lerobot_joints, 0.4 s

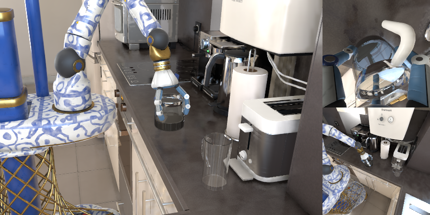R joints 145 -28 104 128 32 32 12, 374 -246 48, 10 -30 -95, 27 -91 32, 98, tips 0 -60 147, 48 27 147, -48 27 146. Torso joints 515. Camera 54 -1244 495, 26 89 -38, 96 -27 2
{"j1.pos": 145.5, "j2.pos": -27.8, "j3.pos": 103.6, "j4.pos": 128.4, "j5.pos": 31.7, "j6.pos": 32.1, "j7.pos": 11.6, "grip.pos": 69, "thumb_x.pos": 0.0, "thumb_y.pos": -60.1, "thumb_z.pos": 146.9, "index_x.pos": 47.8, "index_y.pos": 26.8, "index_z.pos": 146.5, "middle_x.pos": -48.3, "middle_y.pos": 27.5, "middle_z.pos": 146.4, "t1.pos": 515.2}

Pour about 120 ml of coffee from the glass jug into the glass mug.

{"j1.pos": 145.5, "j2.pos": -28.1, "j3.pos": 103.8, "j4.pos": 129.0, "j5.pos": 32.6, "j6.pos": 31.2, "j7.pos": 10.8, "grip.pos": 58, "thumb_x.pos": 0.0, "thumb_y.pos": -29.3, "thumb_z.pos": 143.7, "index_x.pos": 5.8, "index_y.pos": 4.3, "index_z.pos": 133.6, "middle_x.pos": -5.5, "middle_y.pos": 4.1, "middle_z.pos": 133.4, "t1.pos": 530.5}
